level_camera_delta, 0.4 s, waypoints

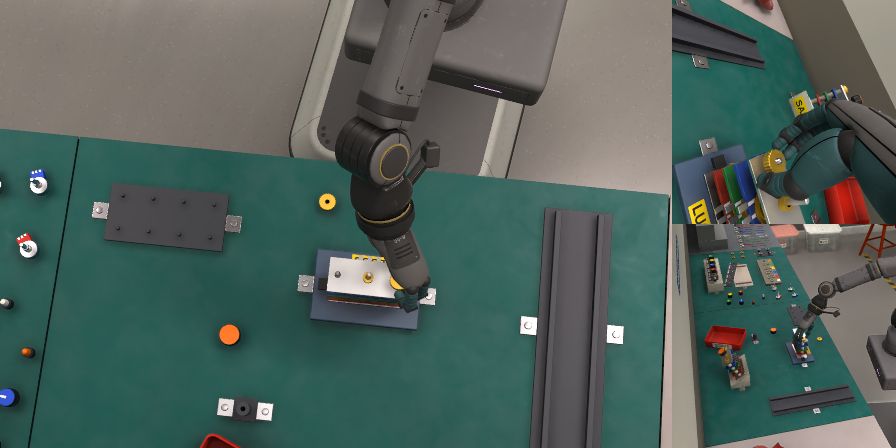R 66 1231 193, -10 99 -8, 41 -4 -91, 25, tips 13 20 105, 18 57 106, 3 57 106. Base. Camera 1344, -1 98 21, 100 1 0

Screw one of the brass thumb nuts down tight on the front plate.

R497502503501529500475t503531487i499480492m501490496 B500500500
